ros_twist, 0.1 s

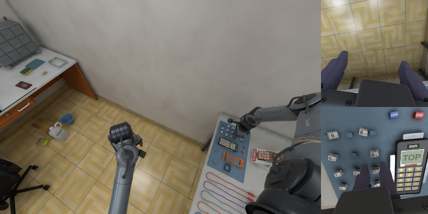R 138 -694 838, 0 1 -100, -43 90 1, 20. L 456 -81 1074, 0 0 -100, 0 -100 0, 94. Base. Camera 213 -49 1729, 43 -39 -82, -68 -74 0

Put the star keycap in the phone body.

right_twist: {linear: {x: -0.001, y: -0.002, z: -0.025}, angular: {x: 0.00, y: 0.00, z: 0.00}}
right_gripper: {position: 0.020}
left_twist: {linear: {x: 0.000, y: 0.000, z: 0.000}, angular: {x: 0.00, y: 0.00, z: 0.00}}
left_gripper: {position: 0.094}
cmd_vel: {linear: {x: 0.000, y: 0.000}, angular: {z: 0.00}}
